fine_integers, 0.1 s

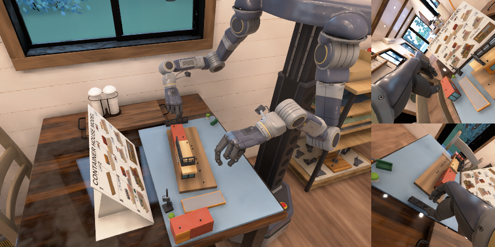R 397 -282 79, 0 0 -100, 25 97 0, 23, tips 15 28 125, 24 66 126, 6 65 126, -10 40 66, -21 39 60. L 523 214 242, 43 1 -90, -83 40 -39, 23, tips 15 -28 124, 24 -65 126, 6 -65 126, -10 -41 66, -21 -39 59. Base. Camera 919 585 787, -44 -66 -61, -84 55 1
39670,-28177,7875,3934,31154,21,2315,1514,2753,12458,2377,6602,12567,636,6532,12554,-1000,4010,6633,-2150,3943,6004,52307,21398,24201,-15051,22908,-3294,2273,1488,-2765,12449,2396,-6549,12568,601,-6527,12566,-997,-4059,6562,-2149,-3885,5943,0,0,0

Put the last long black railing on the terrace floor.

39766,-28100,7309,3950,31148,25,2346,1536,2706,12460,2376,6645,12574,634,6536,12559,-1007,4033,6573,-2125,3945,5940,52299,22532,24378,-15044,22870,-3316,2252,1477,-2786,12446,2398,-6543,12569,604,-6521,12569,-1000,-4059,6548,-2073,-3899,5892,6,16,1
